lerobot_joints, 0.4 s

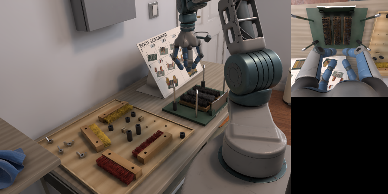R joints 67 -31 23 92 -1 64 -77, 463 -390 184, 1 0 -100, 75 67 0, 32, tips 0 -25 158, 26 0 158, 0 25 157, -26 0 157. Torso joints 578. Base. Camera -45 499 584, 58 -67 -47, -78 -62 -8
{"j1.pos": 66.8, "j2.pos": -31.4, "j3.pos": 23.5, "j4.pos": 91.9, "j5.pos": -0.5, "j6.pos": 64.4, "j7.pos": -76.7, "grip.pos": 20, "thumb_x.pos": 0.0, "thumb_y.pos": -25.4, "thumb_z.pos": 157.8, "index_x.pos": 25.5, "index_y.pos": 0.0, "index_z.pos": 157.8, "middle_x.pos": 0.0, "middle_y.pos": 25.5, "middle_z.pos": 157.4, "ring_x.pos": -25.8, "ring_y.pos": 0.0, "ring_z.pos": 157.4, "t1.pos": 578.0, "forward.pos": 0.0, "left.pos": 0.0, "turn_left.pos": 0.0}

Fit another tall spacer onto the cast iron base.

{"j1.pos": 61.9, "j2.pos": -38.2, "j3.pos": 14.4, "j4.pos": 106.5, "j5.pos": -1.0, "j6.pos": 59.1, "j7.pos": -64.8, "grip.pos": 20, "thumb_x.pos": 0.0, "thumb_y.pos": -25.4, "thumb_z.pos": 157.8, "index_x.pos": 25.4, "index_y.pos": 0.0, "index_z.pos": 157.8, "middle_x.pos": 0.0, "middle_y.pos": 25.5, "middle_z.pos": 157.3, "ring_x.pos": -25.9, "ring_y.pos": 0.0, "ring_z.pos": 157.4, "t1.pos": 578.0, "forward.pos": 0.0, "left.pos": 0.0, "turn_left.pos": 0.0}
